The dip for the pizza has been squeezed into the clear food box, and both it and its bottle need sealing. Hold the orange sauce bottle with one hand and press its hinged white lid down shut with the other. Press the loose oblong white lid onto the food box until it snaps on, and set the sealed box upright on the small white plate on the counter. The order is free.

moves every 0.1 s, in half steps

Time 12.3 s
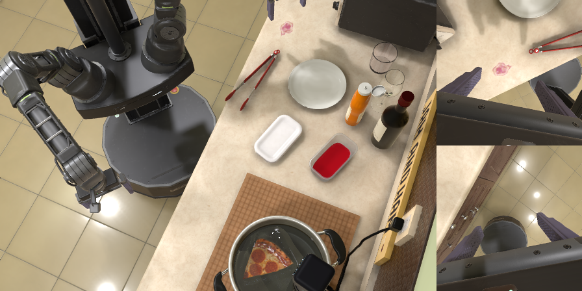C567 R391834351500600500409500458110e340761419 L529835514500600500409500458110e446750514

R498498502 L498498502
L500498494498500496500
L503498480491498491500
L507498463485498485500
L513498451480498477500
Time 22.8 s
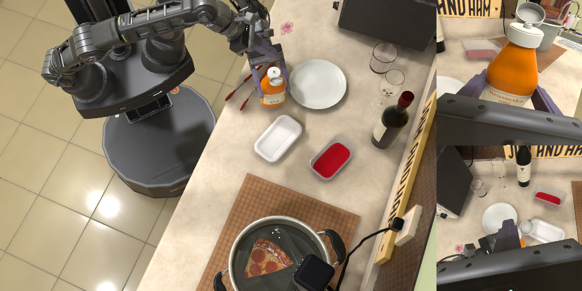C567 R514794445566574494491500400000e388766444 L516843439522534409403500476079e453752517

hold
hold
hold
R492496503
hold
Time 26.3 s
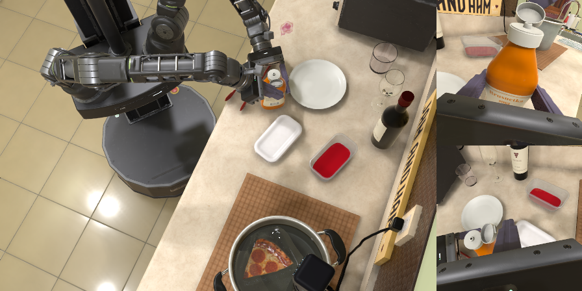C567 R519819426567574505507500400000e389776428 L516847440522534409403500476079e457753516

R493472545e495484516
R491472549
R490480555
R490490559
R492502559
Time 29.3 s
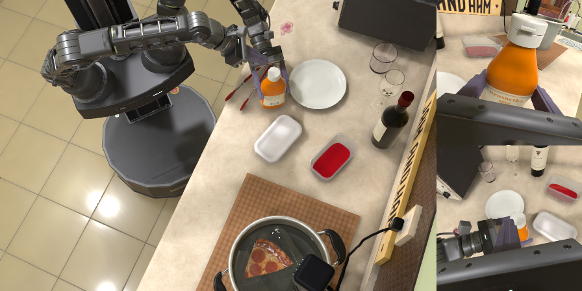C567 R509810450567574505507500400000e378763436 L516847440522534409403500476079e456753516

R434452497 L496460500
R438464496 L496464500
R454476497 L498478500
R468486500
R482494501 L500496502
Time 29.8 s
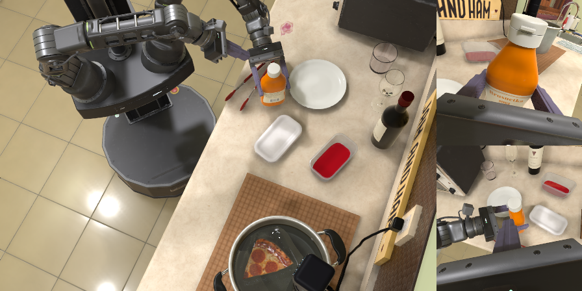C567 R494801449567574505507500400000e365756436 L516841439522534409403500476079e450751518

hold
hold
hold
hold
L496496500
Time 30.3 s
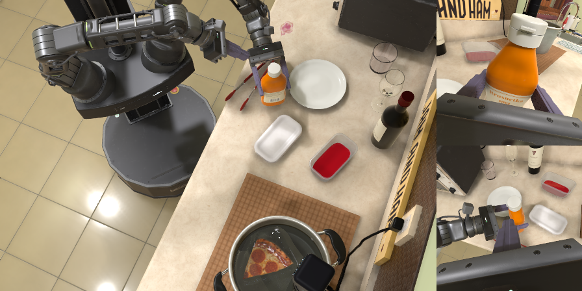C567 R494801449567574505507500400000e365756436 L517841440522534409403500476079e450751518

L494496500
hold
hold
hold
R477496488500502500510 L512488497
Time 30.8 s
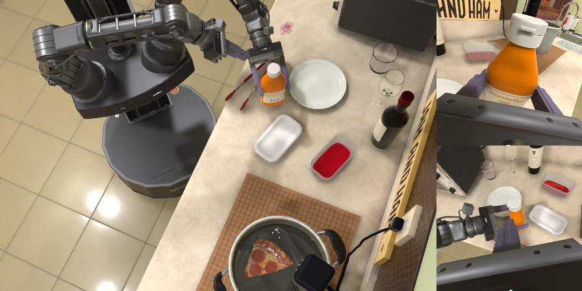C567 R494801449567574505507500400000e365756436 L516841439522534409403500476079e450751518

R454496475500506500524 L528480492500498500500
R431494461500508498500 L541476483500492500500
R416492452500508500540 L553474478498484500500
R408492446500508500500 L558472474500480498500
R406494446500508500540 L562474472500476498500
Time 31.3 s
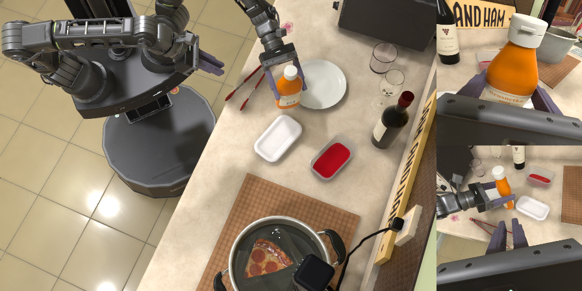C567 R473799436568574499499500400018e345751437 L531835433533534412406500465079e453752517

R404494447500510502540 L564474469498472500500
R404492447500510502540 L562476470500472500500
R404492447500510502540 L562474470500472498500
R402492445500510502540 L564474469500470498500
R402494445500510502540 L562476468500470500500
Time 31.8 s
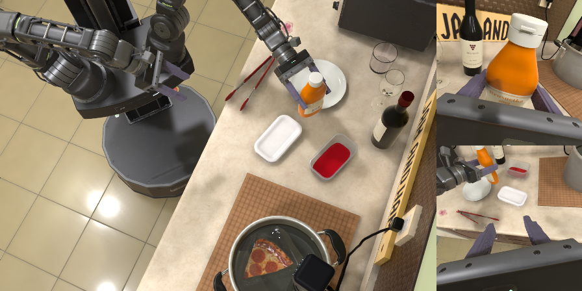C567 R450798422567574493490500400059e323750450 L548830425554534423418500443079e457753514

R404494445500508502540 L560476470498472500500
R408492448500508502536 L561480478498472498500
R419492454500508500534 L559488486500472498500
R435494464500506500500 L558498498500472500500
R454496477500504502500 L557504510500472500500
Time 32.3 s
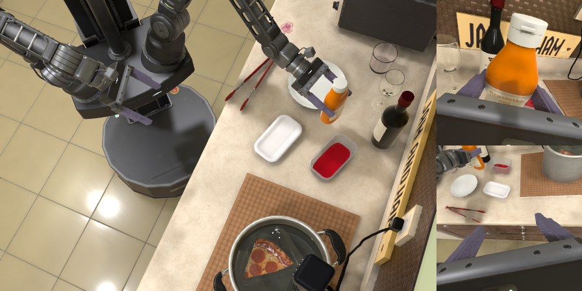C567 R427796409566574488482500402108e311753462 L567828420574534442438500422079e465756507

R477498488 L556514522500472500500
L556520530500472500500
L555526534500474498500
R496498502 L550530533500478498500
L546534527500482498500
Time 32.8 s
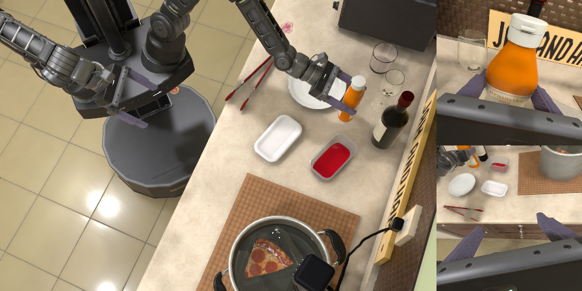C567 R425796407566574488482500402110e311753463 L583837427585534460458500409079e474761500

L539534519500486498500
L527528510
L516518503500498500500
L506506502e512512501
hold
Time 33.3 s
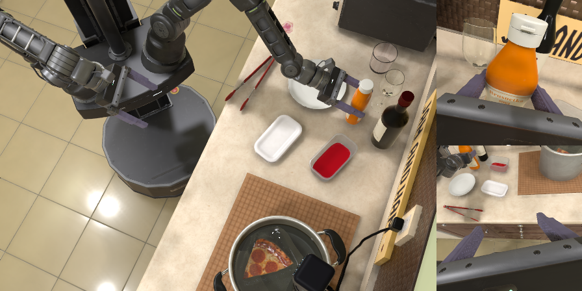C567 R425796408566574488482500402110e310753463 L589844428587534464462500407079e480766496

hold
hold
hold
hold
hold
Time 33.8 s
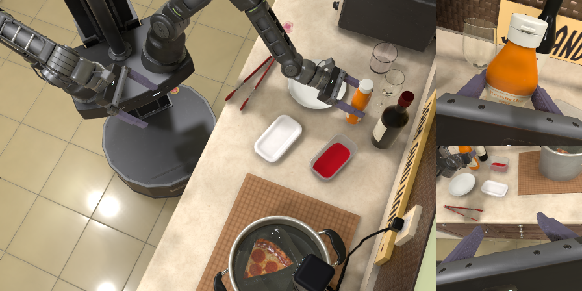C567 R425796408566574488482500402110e311753463 L589844428587534464462500407079e480767496

L496492502
hold
hold
hold
L498504502
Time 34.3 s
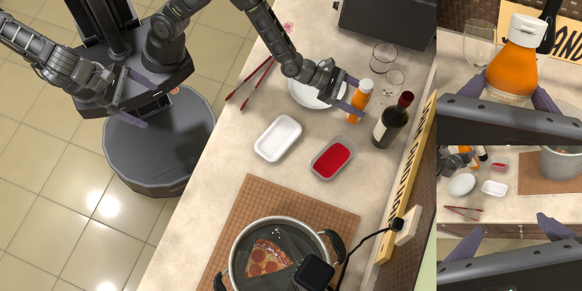C567 R425796408566574488482500402110e311753463 L589843428587534464462500407079e480766496

L498514502
L496516500
L496512500
L496504502
hold
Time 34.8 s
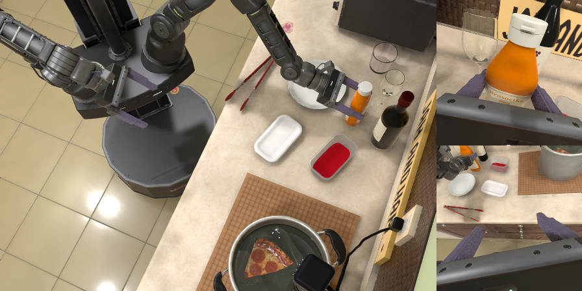C567 R425796408566574488482500402110e311753463 L589848428587534464462500408079e482768495

hold
hold
L498500500500500500531
hold
L496500502
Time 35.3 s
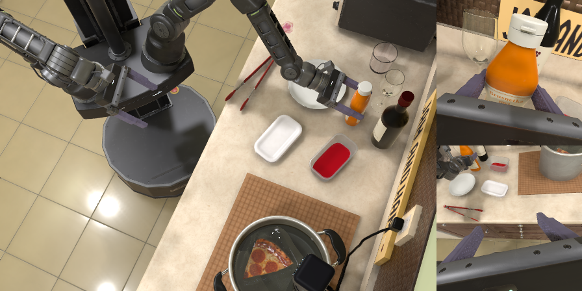C567 R425796408566574488482500402110e311753463 L589848428587534464462500408086e482768495

hold
hold
hold
hold
hold
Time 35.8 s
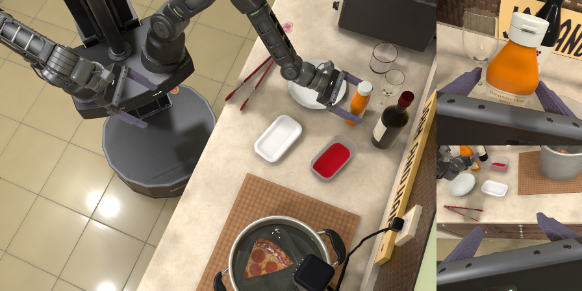C567 R425796408566574488482500402110e311753463 L589848428587534464462500408110e482768495

hold
hold
L488492505
L471486512
L447478520
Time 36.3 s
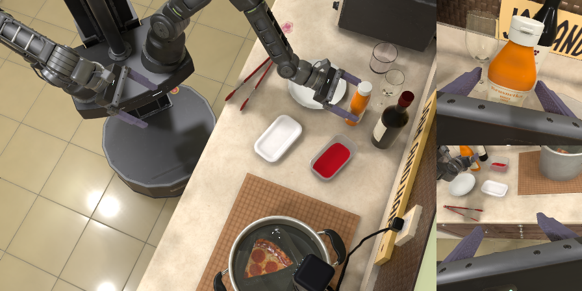C567 R425796408566574488482500402110e311753463 L586847429587534464462500408110e480767496

L428470529
L417468524500504504497
L412472506499512508500
L422482481497520514500
L441494462495526518500
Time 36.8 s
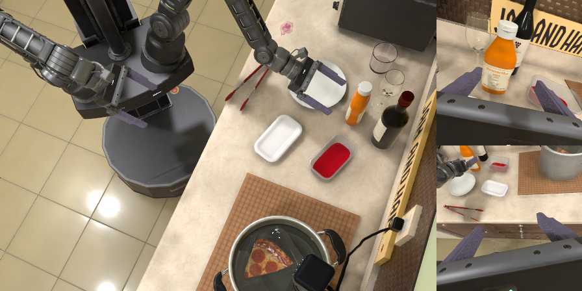C567 R425796408566574488482500402110e311753463 L563840431580540454452495412107e466757506

L452500449495530520492
L454502447498530522500
L454502447502528522492
L454502445505524520500
L456502447507520518492
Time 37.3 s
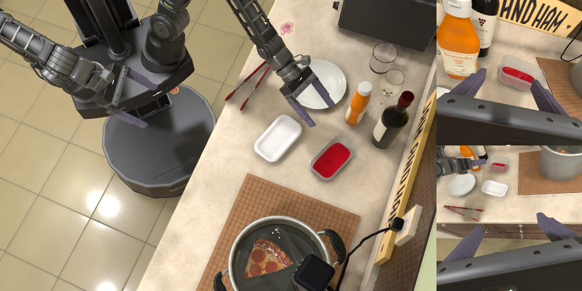C567 R425796408566574488482500402110e311753463 L551841416557554437434484427088e464755508

R498498500 L467502460507514514500
L476502474505510510500
L480500475505508508500e517510509
L482500477505508508500e523514512
L482500477505508508500e525514512
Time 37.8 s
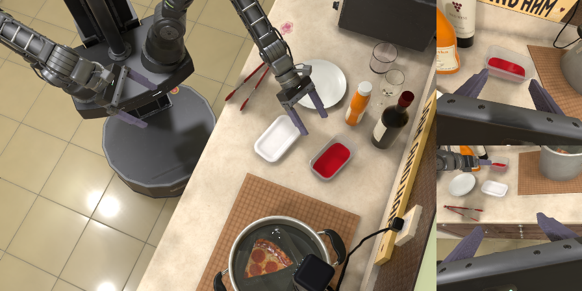C567 R425796408566574488482500402110e311753463 L546842408546562437430482431084e467757509

L480498473507508508492e525514508
L473500456513508509500e534520496
L465502436521510515500e549532479
L469502428529508514500e559542458
L479502429531504512492e560548436
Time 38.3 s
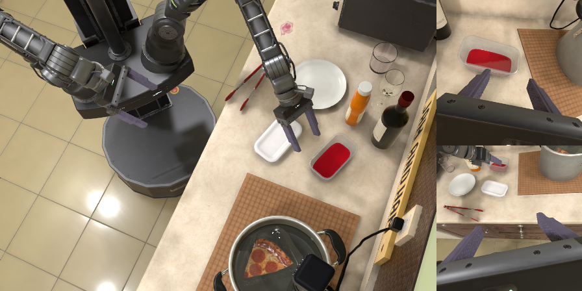C567 R425796408566574488482500402110e311753463 L539842393534577447426487434072e479765505

L492500436531500508500
L500496444530496504492
L505494458524494500500
L506494474516494499492
L503496490508496499500
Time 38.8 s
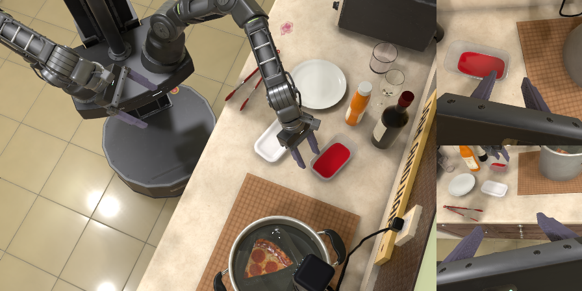C567 R425796407566574488482500402110e311753463 L540842381533588466429499430052e487776484

hold
hold
hold
hold
L498496500500500500497
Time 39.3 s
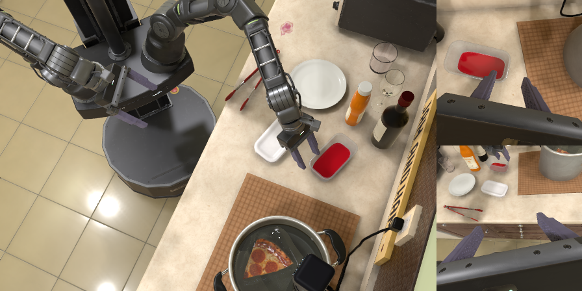C567 R425796407566574488482500402110e311753463 L540842381533588467429500430052e487777482

L502504498
L510524493
L515540489
L517542487
L515540489
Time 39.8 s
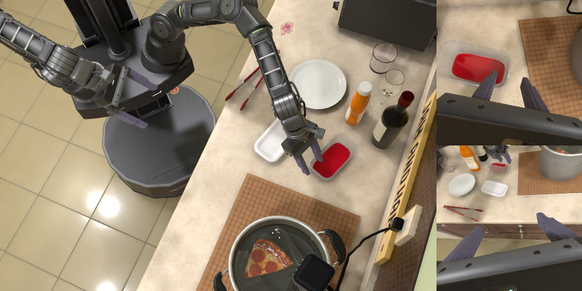C567 R425796407566574488482500402110e311753463 L543849378533589467429500429049e489782479

L513536489
L511532489
L509530489
L505522492
L502508496
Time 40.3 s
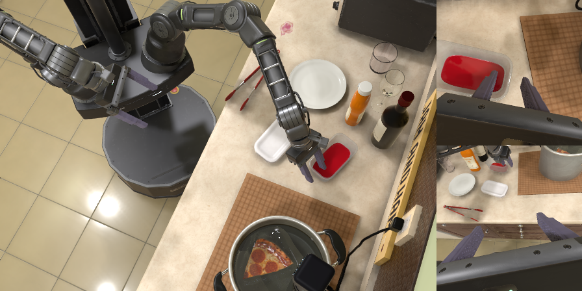C567 R425796407566574488482500402110e311753463 L546859375533589467429500430049e491787475

hold
L498498502
hold
hold
hold
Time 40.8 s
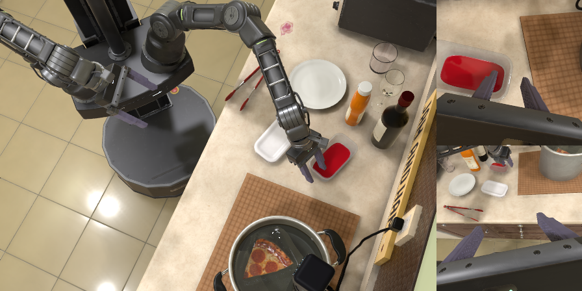C567 R425796407566574488482500402110e311753463 L546859375533588467429500430049e491787475

L498498502
hold
hold
L498498502500500498495
hold
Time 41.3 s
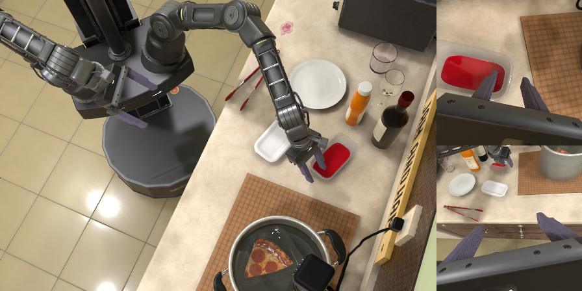C567 R425796407566574488482500402110e311753463 L547859375533588467429500429049e491787475

L498498500500500500500
hold
L498498500500500500495
L498498502
L498498502500500500495
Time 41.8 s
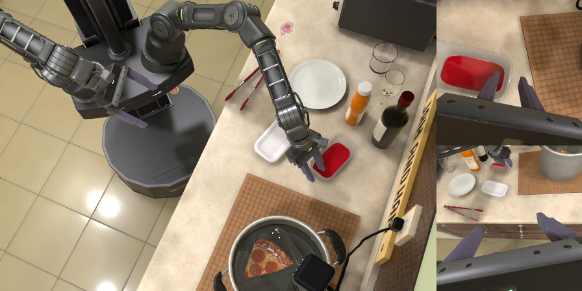C567 R425796407566574488482500402110e311753463 L547859375533588467429500429036e491787475

hold
L498498502500500500495
hold
L498498502500500500495
hold
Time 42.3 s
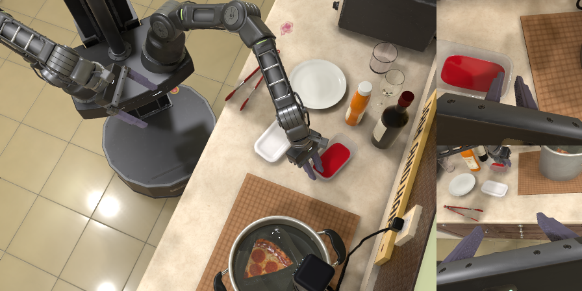C567 R425796407566574488482500402110e311753463 L547859375533588467429500429024e491787475

L498498500500500500495
hold
L498496500500500500495
L498496502
L498498502500500500496
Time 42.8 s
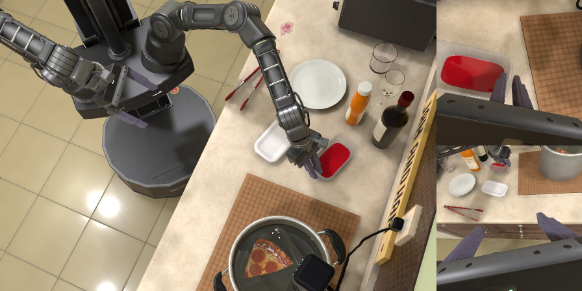C567 R425796407566574488482500402110e311753463 L547859375533589467429500429011e491787475

hold
L498498500500500498497
hold
L498498500498500500500
hold
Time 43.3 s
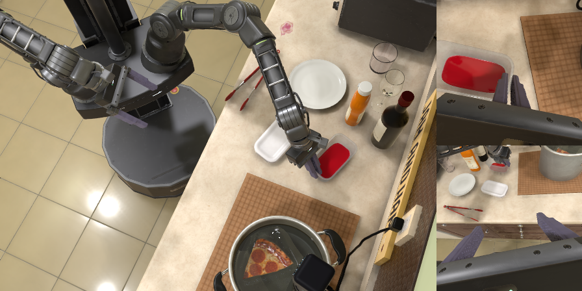C567 R425796407566574488482500402110e311753463 L547859375533588467429500429008e491787475

L498498502500500500497
hold
hold
L496498506498512500500e511506517
L493498513498524500500
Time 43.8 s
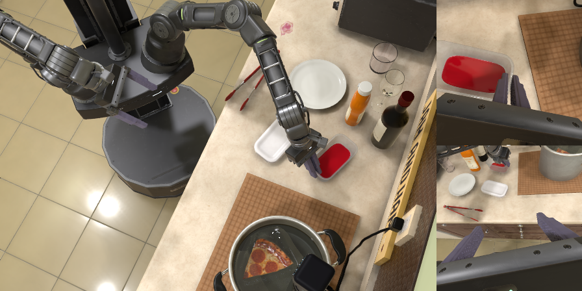C567 R425796407566574488482500402110e311753463 L546859376532588465425501434008e492787476

L493498515500528500500
L493498515500530500500
L493498515498532502500
L493498515498532502500
L493498515500532502500
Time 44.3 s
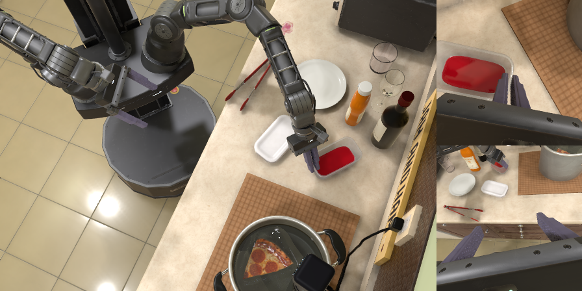C567 R425796408566574488482500402110e311753463 L545859380520588457409501458008e495788484

L491498517500532500500
L491498517498532500500
L491498517498532502500
L491500517500530502500
L491500515500530502500
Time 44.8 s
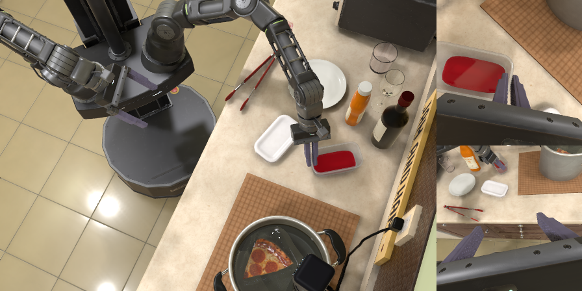C567 R425796408566574488482500402110e311753463 L543859384507588453401501487008e498791490

L491500517500532502500
L489500517500532502500
L489500519500532502500
L489498517500532502500e510528503
L491498519500532502500
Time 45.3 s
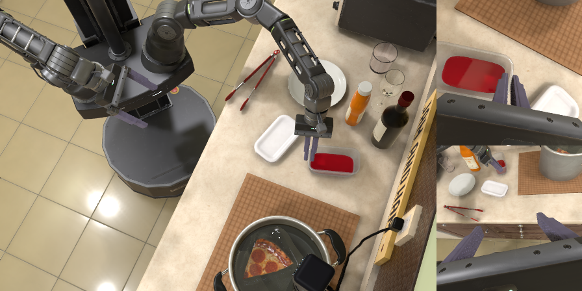C567 R425796407566574488482500402110e311753463 L541859388494588453401501514008e501797492

L491498519500530502500
L491500517500528500500
L491500513500522500500
L493498509500512502500
hold
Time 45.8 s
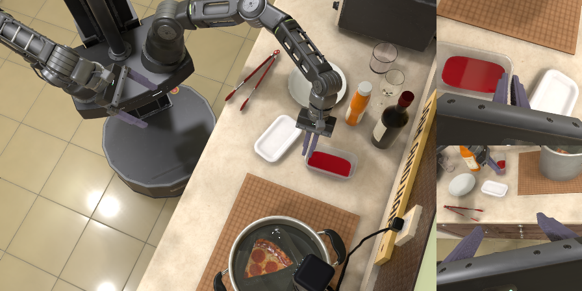C567 R425796407566574488482500402110e311753463 L540859392484588456407501536008e502801491

hold
hold
L496498500502502502527
hold
L496500500500500500500
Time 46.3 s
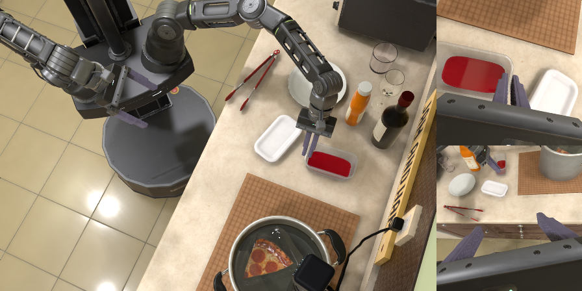C567 R425796407566574488482500402110e311753463 L540859392483588456407501536008e502801491

hold
hold
hold
hold
hold
